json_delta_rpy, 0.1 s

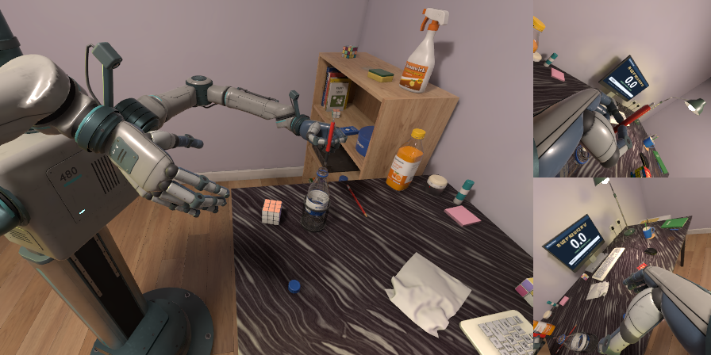R 426 -10 391, 45 73 -51, 72 -64 -27, 93, tips 15 -10 122, 21 103 119, 4 105 123, -13 105 119, -28 101 98. L 589 300 298, 27 -96 0, -96 -27 5, 0, tips 18 -38 104, 20 -57 103, 7 -33 74, -8 -30 68, -17 -31 60. Camera 614 -291 623, -24 76 -60, 95 32 2

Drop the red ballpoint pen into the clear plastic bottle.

{"left": {"position": {"x": 0.0, "y": 0.2, "z": -6.6}, "grip": 0.01}}
